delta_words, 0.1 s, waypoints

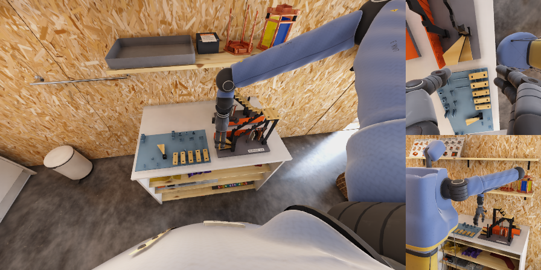R 95 663 501, 0 100 -1, -9 -1 -100, 96, tips 0 -60 177, 15 59 178, -15 59 178. Head -9 52. Camera 841, 0 79 62, 100 0 0

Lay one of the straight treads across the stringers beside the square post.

R left 50 down 82 near 16 tipaway 1 ccw 18 tipleft 1 close 1i500500500m500500500 E505498
